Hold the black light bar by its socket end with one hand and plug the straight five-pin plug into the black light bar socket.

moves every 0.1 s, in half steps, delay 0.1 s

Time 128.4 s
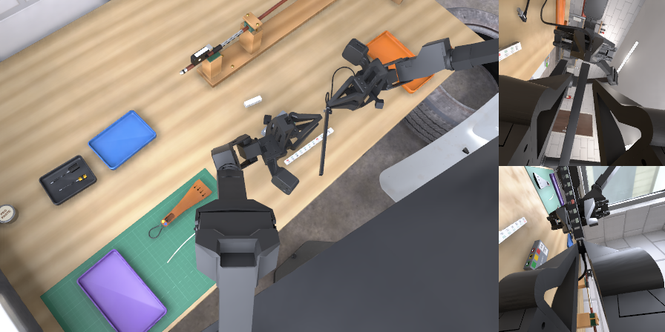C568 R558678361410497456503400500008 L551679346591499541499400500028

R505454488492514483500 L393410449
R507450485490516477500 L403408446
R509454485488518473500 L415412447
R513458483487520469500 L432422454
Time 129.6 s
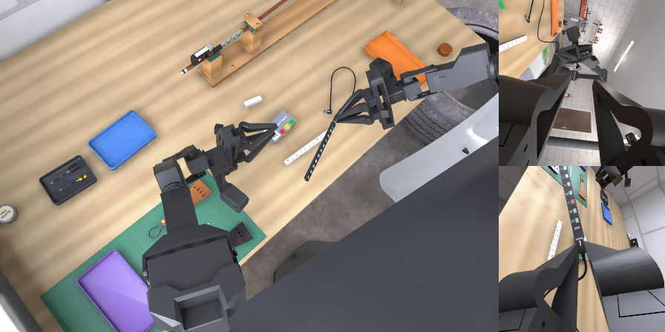C568 R564685353414546478449421535008 L529667334591498541498400499028

R499458486486518479500
R499458488486516483500
R499462488486514483500
R501480488486512483500
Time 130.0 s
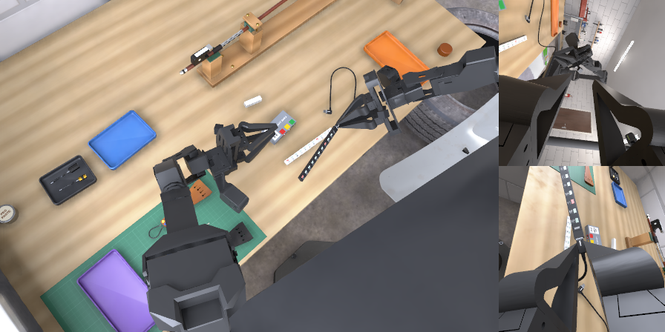C568 R566687351421558481441436549008 L529667334591498541498400499028

R503500488484512479500
R503504488484512477500
R503506490482514475500
R503512488480514474500
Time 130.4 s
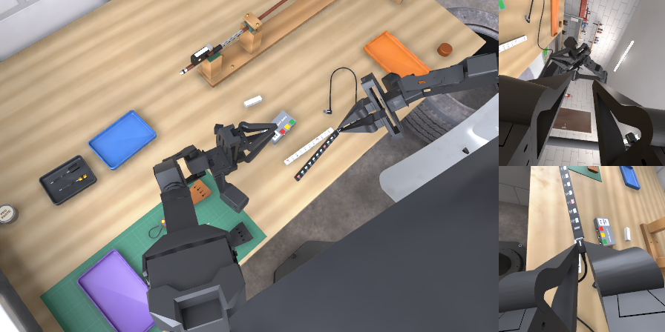C568 R568691349430568480437454563008 L529667334591498541498400499028

R503516488478514474500
R503520490473516472500
R503522492471516472500
R501522494470516475500
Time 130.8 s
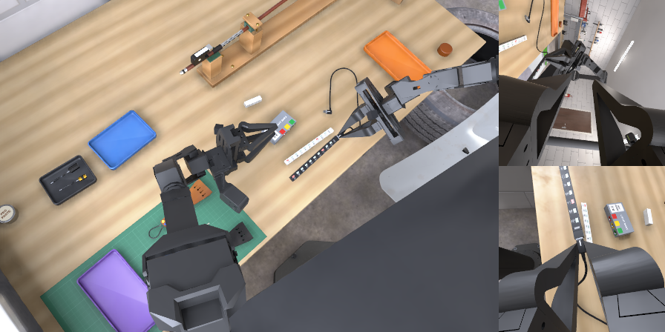C568 R570696347440576475438475574008 L529667334591498541498400499028

R500520496468516479500
R498516496470514483500
R496512496475512486500
R494506499479508490500
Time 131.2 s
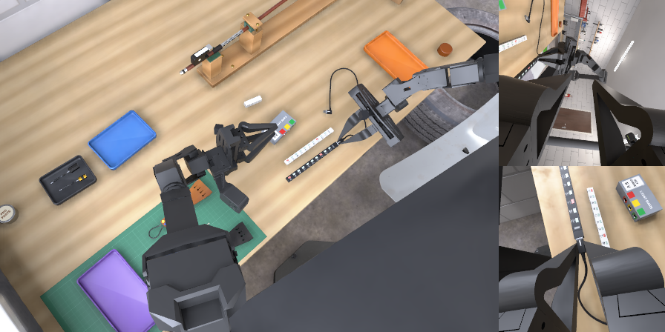C568 R571700346446578468441493581008 L529667334591498541498400499028

R492502499485506493500
hold
hold
R488486503
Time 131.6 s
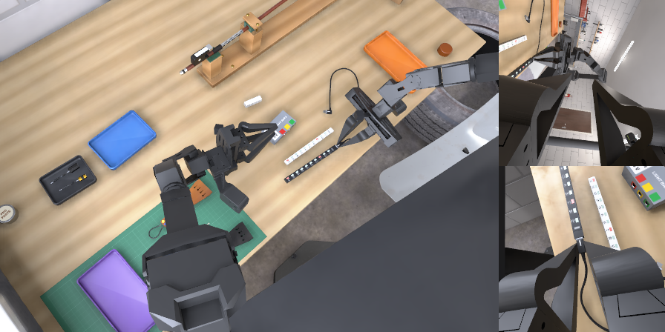C568 R571703345449578464443501582008 L529667334591498541498400499028

R488484503498502504500
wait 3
R494496503500500502500
R498508502
R498520504500500500500
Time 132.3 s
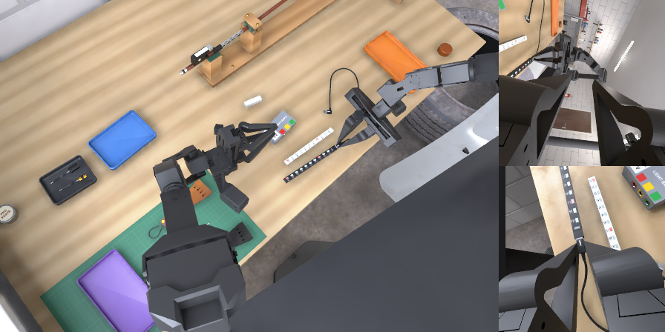C568 R571703345449578464443501582008 L529667334591498541498400499028

R496528504
R495528507500502502500
R489520507
R487512507
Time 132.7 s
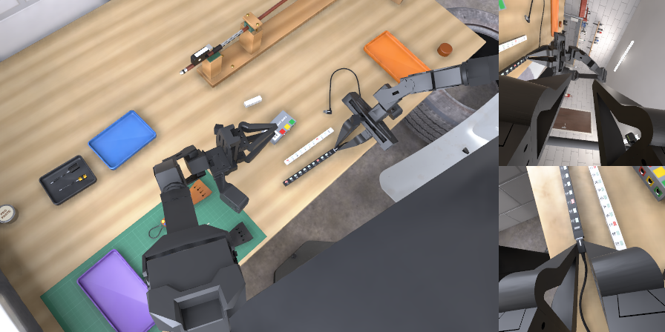C568 R571709345450579464443501582008 L529667334591498541498400499028

R487506507500502504500
hold
hold
hold
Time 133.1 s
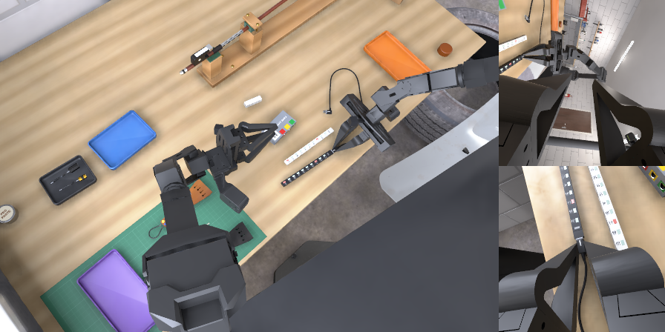C568 R571710346449578464443501582008 L529667334591498541498400499028

hold
R490484505503500506500
R490472503503500506518
R490470503
R490470501501500506500
hold
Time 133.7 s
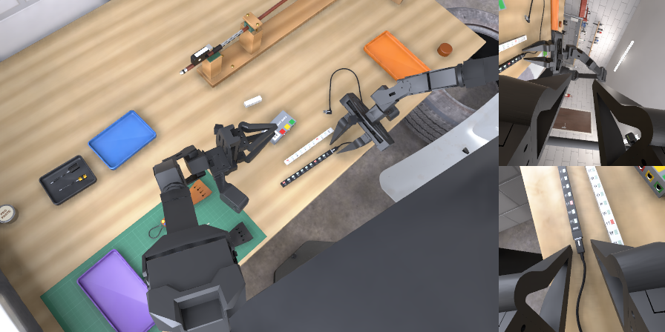C568 R571710346449578464444501583026 L529667334591498541498400499028

R492468499
R496452500
R500432504501498508500
R509406509
